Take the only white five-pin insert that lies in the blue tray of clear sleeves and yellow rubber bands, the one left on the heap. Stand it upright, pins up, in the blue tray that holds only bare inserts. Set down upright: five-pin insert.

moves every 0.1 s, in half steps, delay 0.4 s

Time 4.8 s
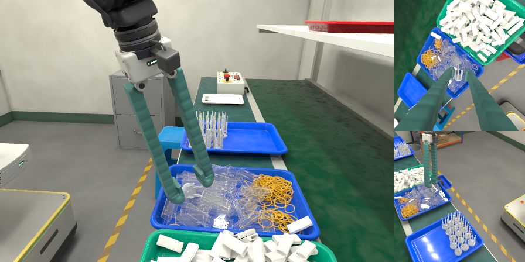C524 R498587371523595522416530455045e367466417

hold
R500498500
hold
hold
hold
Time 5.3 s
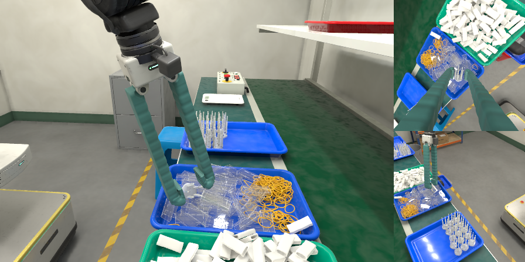C524 R498588371523595522416530455045e367466417

hold
hold
R500498500500500500494
R497494502
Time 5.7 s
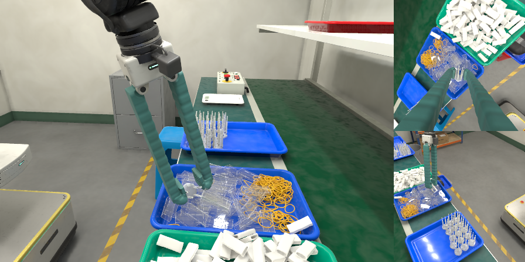C524 R498588371523595522416530455035e367466417

R494486502
R489472505
R486458508
R485440513
R487430517
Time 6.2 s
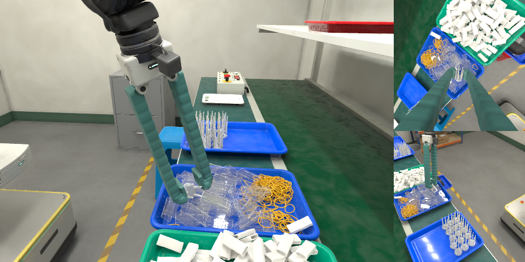C524 R498588371523595522416530455034e367466417

R492434520
R500450517
R503472510
hold
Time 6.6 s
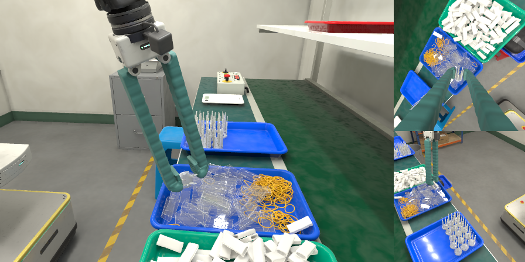C524 R495579373523595521416531455033e363462419

R501500502
hold
hold
hold
